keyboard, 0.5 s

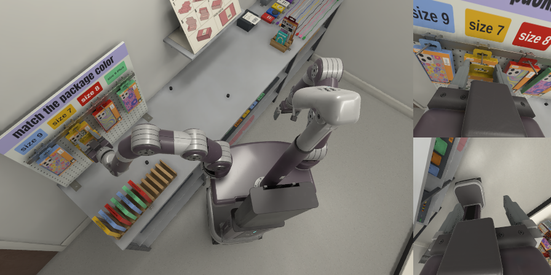R 447 1220 689, 0 100 0, 99 0 11, 94. L -494 1031 464, -76 17 62, 63 0 77, 55. Base. Camera 1435, 2 91 42, 100 -2 0

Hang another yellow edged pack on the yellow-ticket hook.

L> a14 f1 w11 q1 l1 x3
